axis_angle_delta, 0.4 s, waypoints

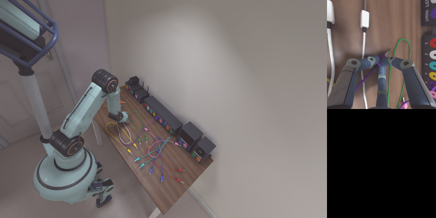R 436 160 821, 54 27 -80, 74 -61 29, 8, tips 0 -14 145, 6 4 142, -11 8 146. Base. Camera -31 -554 1889, 56 41 -72, 72 -67 18

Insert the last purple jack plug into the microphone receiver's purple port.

position: 0.4 0.7 5.1; rotation: 0.22 -0.65 -0.72 7.1; gripper: 0.0; thumb: 0.0 1.0 -0.5; index: 0.2 0.0 0.2; middle: 1.1 -1.3 -0.9
base: 0.0 0.0 0.0
